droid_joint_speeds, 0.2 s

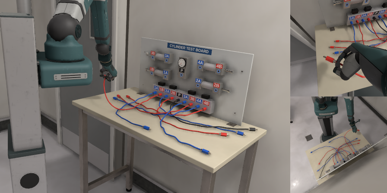R joints -53 46 116 -10 84, 353 451 991, -29 62 -73, 85 -19 -49, 0, tips 18 37 106, 19 51 108, 6 45 63. Torso joints 824. Base. Camera -115 -1030 1396, 42 85 -31, 90 -43 5

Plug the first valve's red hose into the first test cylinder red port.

[0.20, -0.01, -0.11, 0.19, 0.51, 1.00, 0.000, 0.000, 0.000, 0.000, 0.000, 0.000, 0.000, 0.000, 0.000, 0.000, 0.000, 0.000, 0.00]
